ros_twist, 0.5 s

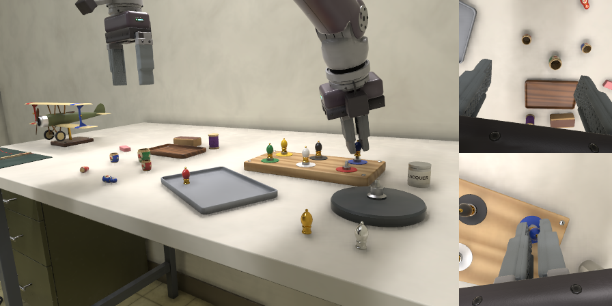R 721 -133 54, 38 4 -93, 61 -76 22, 12. L 484 234 189, 0 0 -100, 0 100 0, 94. Camera 103 -427 188, 68 70 -21, 71 -71 -4

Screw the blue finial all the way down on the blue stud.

right_twist: {linear: {x: 0.000, y: 0.000, z: -0.001}, angular: {x: -0.02, y: -0.02, z: 0.04}}
right_gripper: {position: 0.023}
left_twist: {linear: {x: 0.000, y: 0.000, z: 0.000}, angular: {x: 0.00, y: 0.00, z: 0.00}}
left_gripper: {position: 0.094}
